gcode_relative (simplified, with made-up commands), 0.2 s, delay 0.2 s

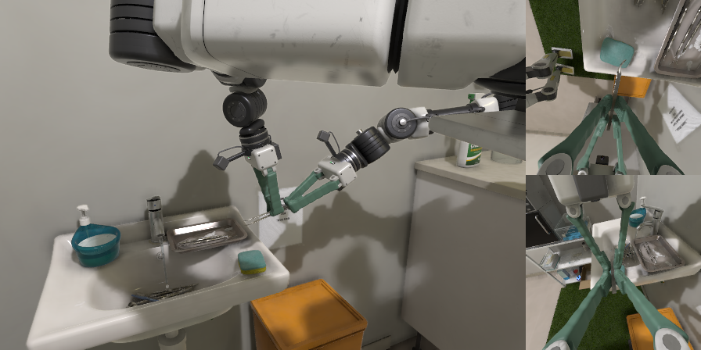R 597 259 942, 0 87 -50, 100 0 0, 5. L 597 304 938, 0 -26 -97, 100 0 0, 5. Camera -89 581 1236, 90 -33 -28, -35 -94 -2

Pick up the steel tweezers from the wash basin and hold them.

T1 G91 G1 X0.0 Y0.0 Z0.0 A0.0 B0.0 C0.0 S0.0
T2 G91 G1 X0.0 Y0.0 Z0.0 A0.0 B0.0 C0.0 S25.0
